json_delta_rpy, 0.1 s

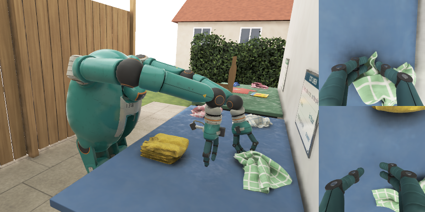R 589 -169 898, 1 1 -100, 0 100 1, 35, tips 0 -27 145, 12 25 147, -12 26 147. L 708 85 848, 37 -5 -93, 89 -27 37, 17, tips 0 17 145, 12 -17 146, -12 -17 146. Base. Camera 740 -909 1290, -43 87 -26, 89 45 4

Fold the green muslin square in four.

{"left": {"grip": 0.07, "thumb": {"thumb_x": 0.0, "thumb_y": -1.3, "thumb_z": 0.0}}}
